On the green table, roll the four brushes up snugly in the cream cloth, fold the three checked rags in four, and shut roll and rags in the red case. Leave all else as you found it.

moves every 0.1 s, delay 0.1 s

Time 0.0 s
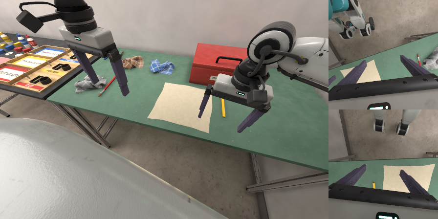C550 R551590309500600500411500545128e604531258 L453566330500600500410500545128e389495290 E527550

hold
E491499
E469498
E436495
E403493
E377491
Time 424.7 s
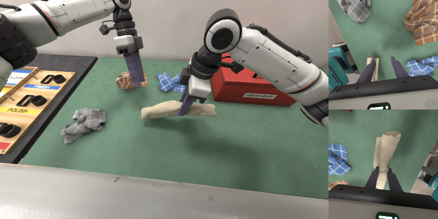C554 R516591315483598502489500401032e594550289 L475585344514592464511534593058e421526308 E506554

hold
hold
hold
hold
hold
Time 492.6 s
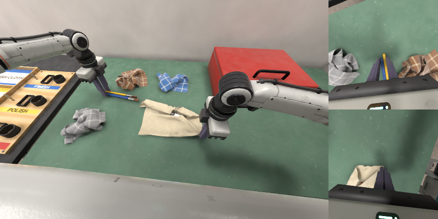C554 R540615298500600500489500401002e612552277 L421615360501600500523500597022e390535293 E506554

L483500500500495501500e495497496
L485500500500495501500e496498497
L489501500500496500500e496500497
L492502499500497500500e497500497
L495501499500497500500
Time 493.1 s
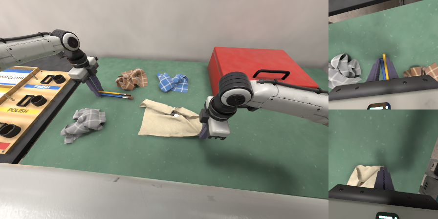C554 R540615298500600500489500401002e612552277 L413616359500600499515501599022e387534290 E506554

L497502499
L499502500500499500500
hold
hold
hold
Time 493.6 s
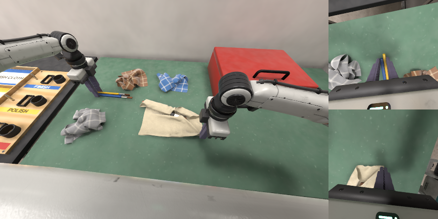C554 R540615298500600500489500401002e612552277 L411617359500600500511500599022e387535290 E506554

hold
L500500500500500500508
L500499499500500500518
L500497499
L500495500
L501491500
L502487499
L506485497
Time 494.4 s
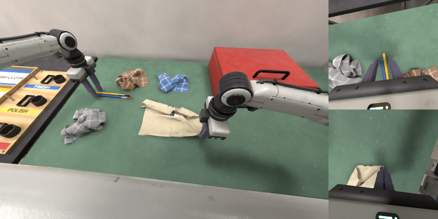C554 R540615298500600500489500401002e612552277 L411614359500600500511500599040e386534289 E506554

L511485496
L519488496500502500500
L526491495500504500500
L532494493500504500500e507493506
L536496492500504500500
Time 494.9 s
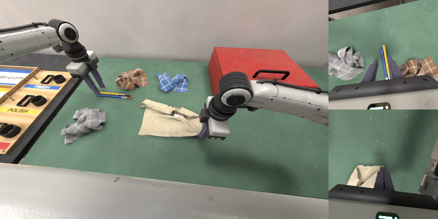C554 R540615298500600500489500401002e612552277 L419607357500600500514500599040e387531290 E506554

L537497492500505500500
L537497492499505500500
L537497491499505499500
L538497491500505499500
L538497492500504500500
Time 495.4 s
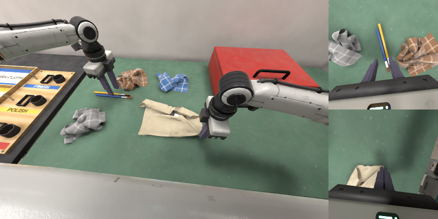C554 R540614298500600500489500401002e612552277 L439605352500600500523500597040e393529294 E506554

L537497492500504500500e518495512
L537497492500505500500
L537496492500505499500
L537496492500504499500
L535497492500504500500
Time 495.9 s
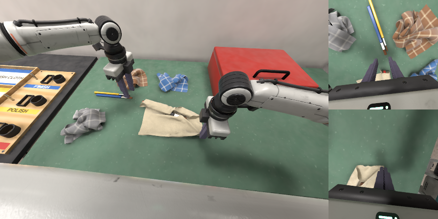C554 R540615298500600500489500401002e612552277 L460603348500600500532500595040e402528301 E506554

L522498495
hold
hold
hold
hold
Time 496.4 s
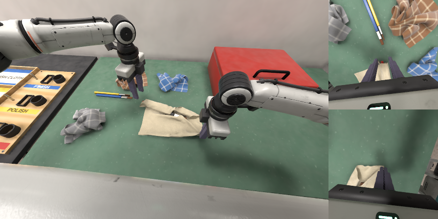C554 R540614298500600500489500401002e612552277 L470602346500600500535500594040e408527304 E506554

L500501500500500500494
L500503499
L499505499
L499505499
L499505499
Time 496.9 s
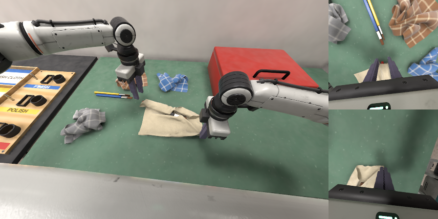C554 R540615298500600500489500401002e612552277 L470604346500600500535500594034e408528304 E506554

L499506498500500499494
L499506498
L499505499e500498500
L499505499
L499505499
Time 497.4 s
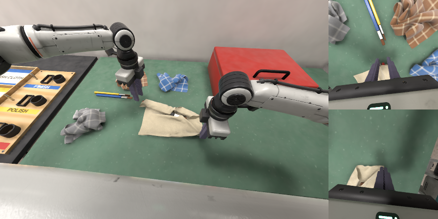C554 R540615298500600500489500401002e612552277 L469607345500600500535500594028e407529303 E506554

L499506499499500500494
L499506499
L500505499
L499505499
L499505498
